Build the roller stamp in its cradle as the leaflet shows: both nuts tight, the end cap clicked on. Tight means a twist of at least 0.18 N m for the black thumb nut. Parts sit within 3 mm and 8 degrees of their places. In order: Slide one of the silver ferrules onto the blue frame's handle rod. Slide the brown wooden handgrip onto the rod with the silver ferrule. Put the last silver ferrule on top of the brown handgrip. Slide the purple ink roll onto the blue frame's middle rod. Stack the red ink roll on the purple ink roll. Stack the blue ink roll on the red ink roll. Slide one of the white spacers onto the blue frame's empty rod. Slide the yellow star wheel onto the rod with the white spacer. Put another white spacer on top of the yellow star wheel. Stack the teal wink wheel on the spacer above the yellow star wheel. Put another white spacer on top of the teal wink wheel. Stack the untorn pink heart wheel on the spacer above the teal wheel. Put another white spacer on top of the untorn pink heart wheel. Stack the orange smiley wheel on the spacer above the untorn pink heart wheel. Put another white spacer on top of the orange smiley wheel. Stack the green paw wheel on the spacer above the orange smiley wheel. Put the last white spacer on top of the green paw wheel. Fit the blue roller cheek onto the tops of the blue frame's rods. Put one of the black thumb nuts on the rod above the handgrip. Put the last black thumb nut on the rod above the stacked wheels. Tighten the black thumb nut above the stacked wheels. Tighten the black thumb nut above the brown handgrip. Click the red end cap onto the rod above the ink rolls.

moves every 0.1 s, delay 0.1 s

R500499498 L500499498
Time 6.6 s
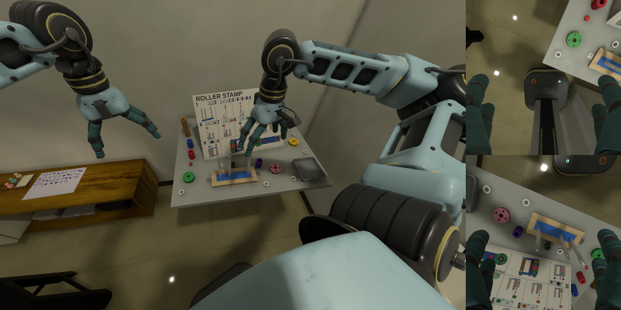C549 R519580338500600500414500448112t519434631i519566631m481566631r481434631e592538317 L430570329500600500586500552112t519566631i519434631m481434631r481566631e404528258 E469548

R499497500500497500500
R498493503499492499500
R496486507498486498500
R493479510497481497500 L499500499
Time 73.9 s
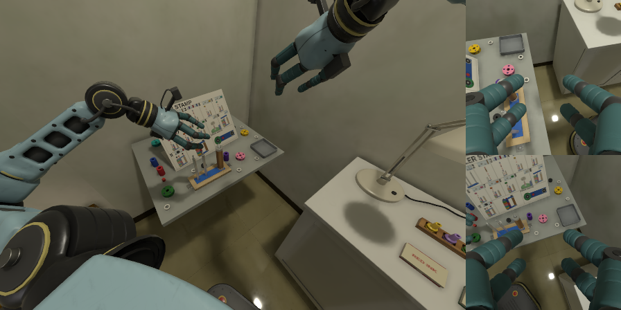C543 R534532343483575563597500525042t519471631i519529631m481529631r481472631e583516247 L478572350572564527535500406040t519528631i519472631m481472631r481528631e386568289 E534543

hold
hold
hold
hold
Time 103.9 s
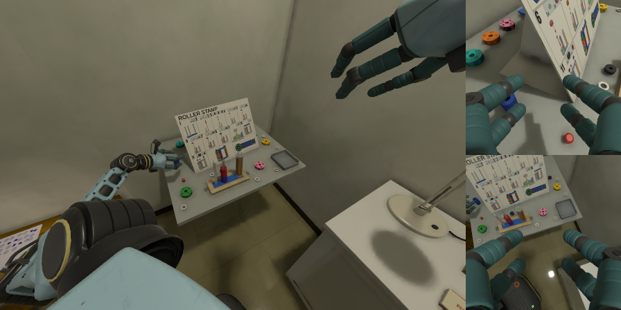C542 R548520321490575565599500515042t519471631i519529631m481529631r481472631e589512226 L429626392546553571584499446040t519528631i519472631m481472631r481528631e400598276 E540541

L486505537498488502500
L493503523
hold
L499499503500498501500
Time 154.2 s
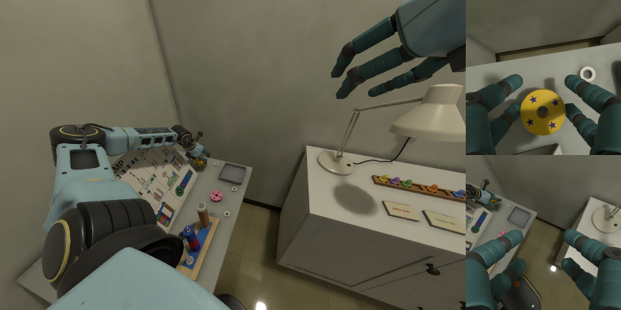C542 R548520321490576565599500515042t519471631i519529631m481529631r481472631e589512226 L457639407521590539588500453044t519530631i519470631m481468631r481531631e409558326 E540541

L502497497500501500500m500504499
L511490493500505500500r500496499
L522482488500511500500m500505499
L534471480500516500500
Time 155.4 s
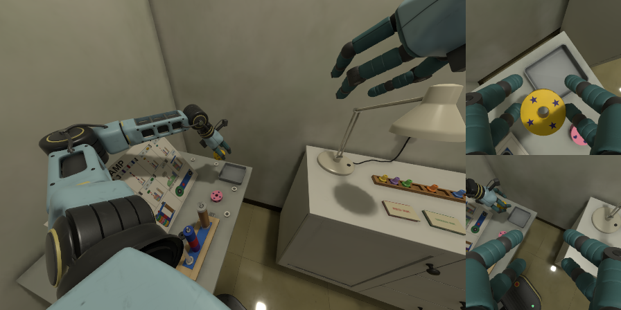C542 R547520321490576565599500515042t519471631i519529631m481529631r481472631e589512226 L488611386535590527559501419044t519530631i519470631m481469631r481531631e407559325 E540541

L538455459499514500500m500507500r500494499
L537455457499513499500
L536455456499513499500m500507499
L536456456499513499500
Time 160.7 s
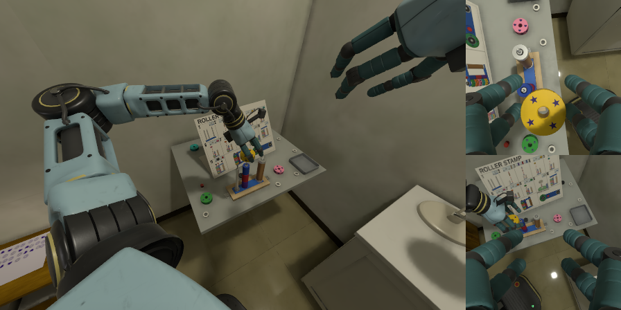C542 R547520321490576565599500515042t519471631i519529631m481529631r481472631e589512226 L513590359542589515535500406044t519530631i519470631m481470631r481531631e417538330 E540541

L479537514
L488523508m500512498
hold
hold
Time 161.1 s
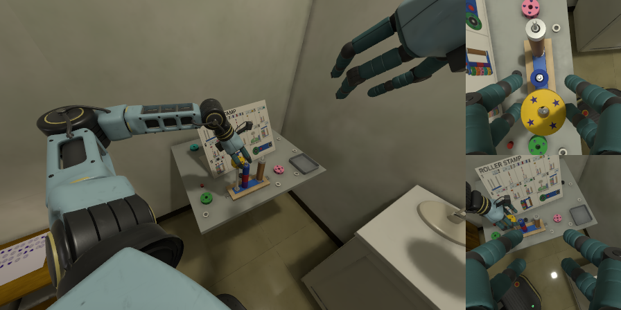C542 R547520321490576565599500515042t519471631i519529631m481529631r481472631e589512226 L506602364541590516537500407044t519530631i519470631m481470631r481531631e412549328 E540541

L499499498500499500500r500488497
hold
hold
L500499499r500488497
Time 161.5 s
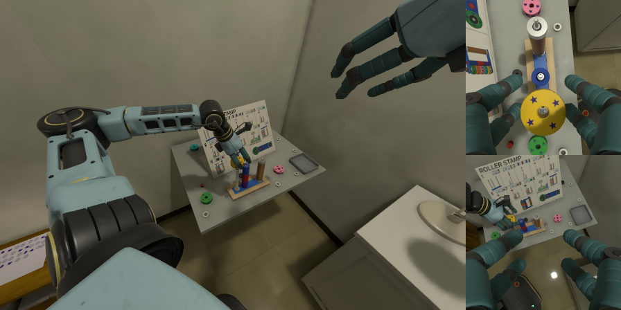C542 R547520321490576565599500515042t519471631i519529631m481529631r481472631e589512226 L505602364541590516538500407044t519530631i519470631m481470631r481530631e411549328 E540541

L500501499
L501507499
L502515499
L501520499
L500522499m500513498r500487498
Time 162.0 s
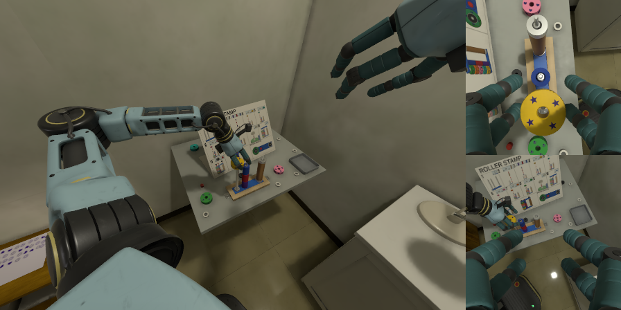C542 R547520321490576565599500515042t519471631i519529631m481529631r481472631e589512226 L506604364541590516538500407044t519530631i519470631m481469631r481530631e412549329 E540541

L500522499501500499500
L499520499502500497500
L498514498504500493500
L497507497505500488500m500513497
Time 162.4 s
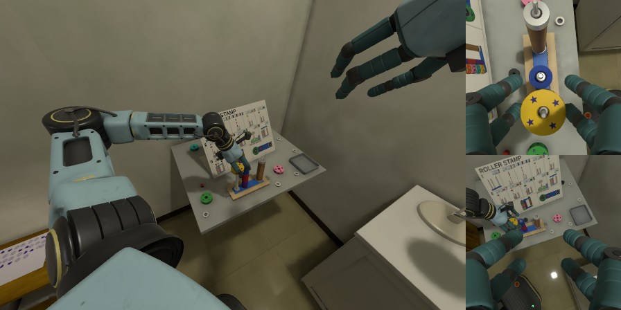C542 R547520321490576565599500515042t519471631i519529631m481529631r481472631e589512226 L506612364542589517538500407044t519530631i519470631m481470631r481530631e412550329 E540541

L497501497507500483500e474555472
L496500496508500480500
L495500497509500479500
L496501497509500479500
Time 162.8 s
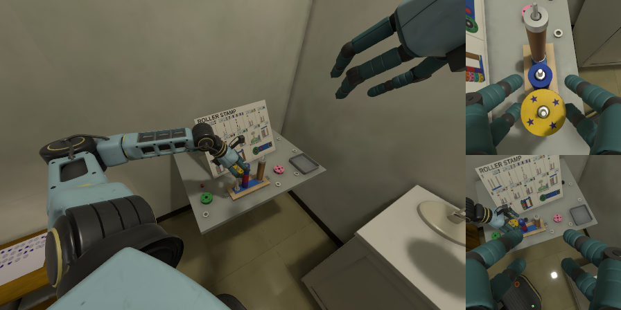C542 R547520321490576565599500515042t519471631i519529631m481529631r481472631e589512226 L505614364557579522537500407044t519530631i519470631m481470631r481530631e404567321 E540541

L496501497509500479500
L496502497509500480500
L496506498507499484500
L497512498505499489500
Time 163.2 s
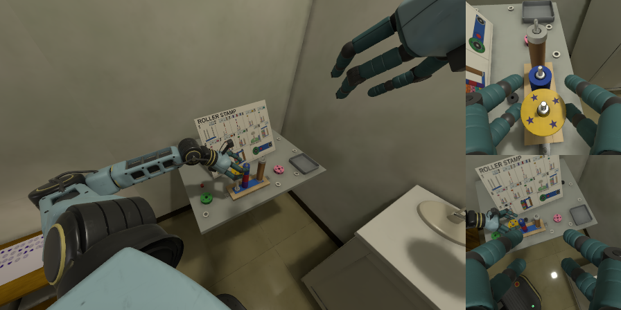C542 R547520321490576565599500515042t519471631i519529631m481529631r481472631e589512226 L504614363574560530537500407044t519530631i519470631m481470631r481531631e399583306 E540541

L498524499
L500536499500500499500r500486497
L500544499499500502500
L500547499499500504500
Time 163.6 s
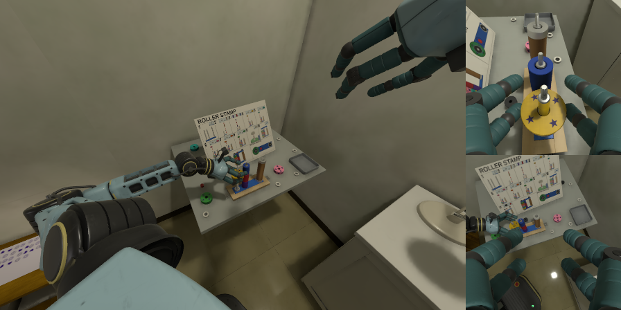C542 R547520321490576565599500515042t519471631i519529631m481529631r481472631e589512226 L504621364579552532538500407044t519530631i519470631m481470631r481531631e399587300 E540541

L500544498499500504500
L500537498499500503500t500506500i500494500m500507498r500491498
L500524498t500508500i500492500m500503499r500495499
Lm500502499r500497499
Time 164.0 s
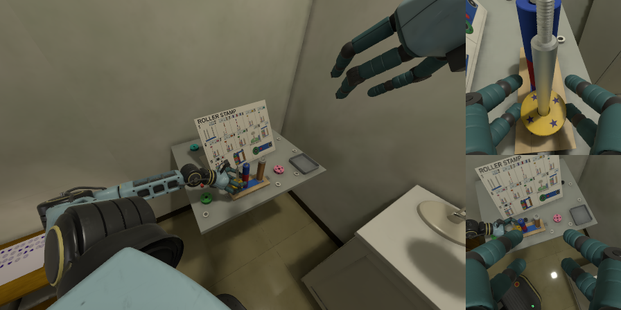C542 R547520321490576565599500515042t519471631i519529631m481529631r481472631e589512226 L504636364577555532538500407045t519531631i519470631m481470631r481530631e401589302 E540541

L500503499500500501500m500501499r500498499
Lm500500499r500499499
Lm500499500r500501500
Li500499500m500499500r500502500
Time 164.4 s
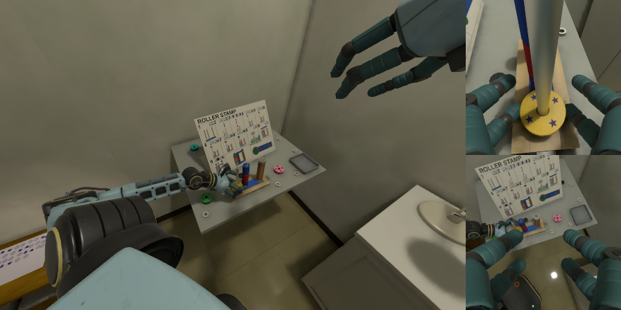C542 R547520321490576565599500515042t519471631i519529631m481529631r481472631e589512226 L504640364577556531538500407059t519538631i519463631m481468630r481531631e402590303 E540541

Lm500498500r500503500
Lm500496500r500504500
Lm500495500r500505500
Lm500496501
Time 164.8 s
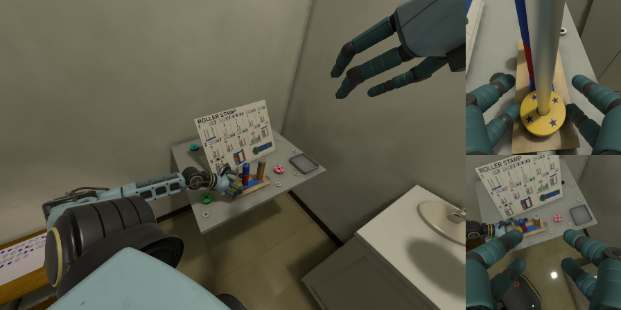C542 R547520321490576565599500515042t519471631i519529631m481529631r481472631e589512226 L504640364577556531538500407059t519538631i519462631m481466630r481534631e402590303 E540541

hold
hold
L491493495
L482485491
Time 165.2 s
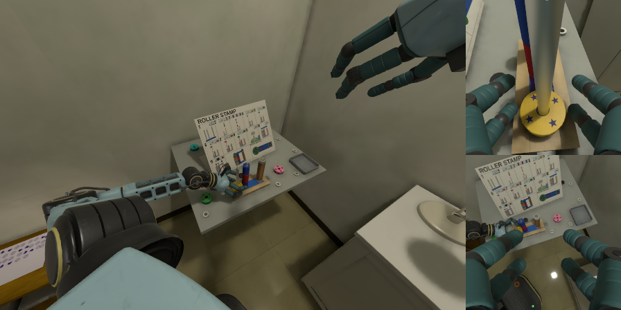C542 R547520321490576565599500515042t519471631i519529631m481529631r481472631e589512226 L504640364577556531538500407059t519538631i519462631m481462631r481537631e402590303 E540541

L476471488
L477457489e485491472
L484445492e491499474
L492439496e499508481
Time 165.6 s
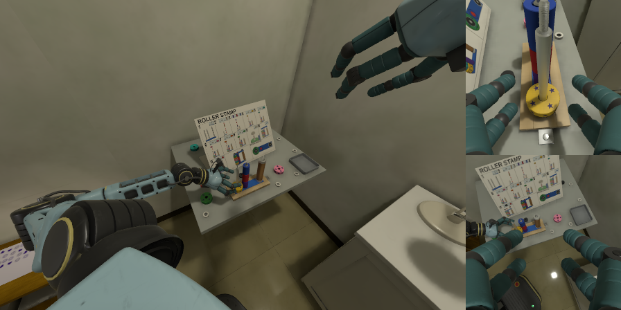C542 R547520321490576565599500515042t519471631i519529631m481529631r481472631e589512226 L496629360577556531538500407059t519538631i519462631m481462631r481537631e397585296 E540541

L498436498e503510493
L500435499e504506503
L500435499
L500434498
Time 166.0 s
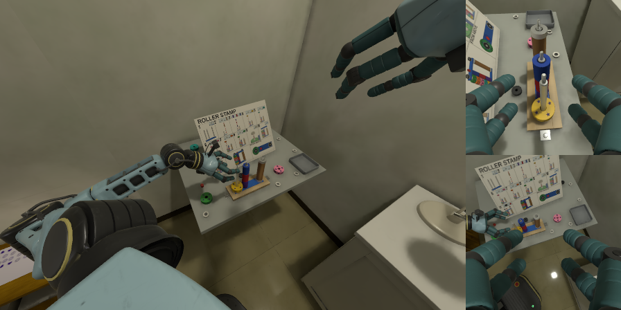C542 R548520321490576565599500515042t519471631i519529631m481529631r481472631e589512226 L495607360577556531538500407059t519538631i519462631m481462631r481537631e396588292 E540541

L501434498
L501434498
L501434499
L500436499
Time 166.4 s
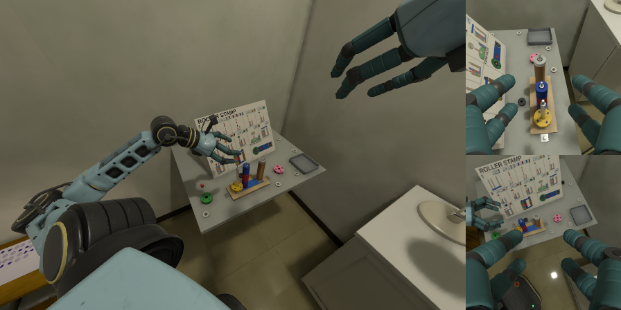C542 R547520321490575565599500515042t519471631i519529631m481529631r481472631e589512226 L495585360576556531538500407059t519538631i519462631m481462631r481537631e397585299 E540541

L500444498
L500456498e503480521
L501473498
L501487498
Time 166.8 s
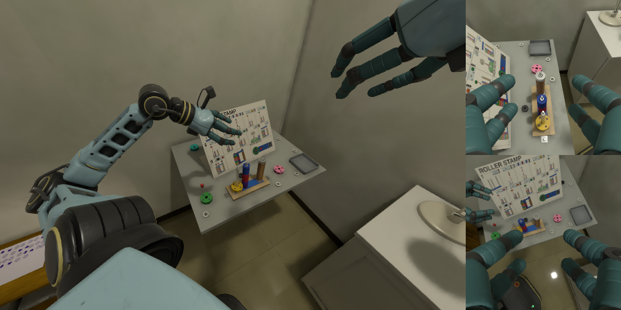C542 R547520321490576565599500515042t519471631i519529631m481529631r481472631e589512226 L495567360577556531538500407059t519538631i519462631m481462631r481537631e399579308 E540541

hold
hold
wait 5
L501500499
L503501497498500499500
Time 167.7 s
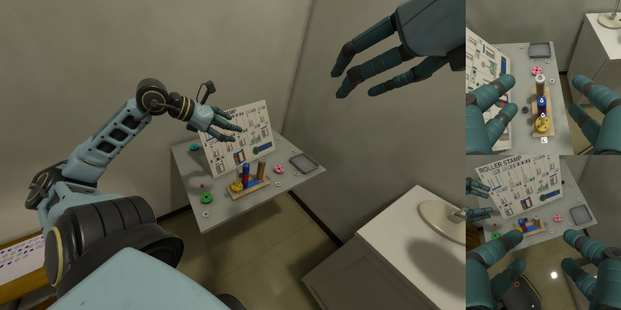C542 R547520321490576565599500515042t519471631i519529631m481529631r481472631e589512226 L495565360577556531538500407059t519538631i519462631m481462631r481537631e399577309 E540541

L507504494494500499500
L511507490489501498500e504498506
L516511486483501498500e505498509
L520514482478500497500e508498512
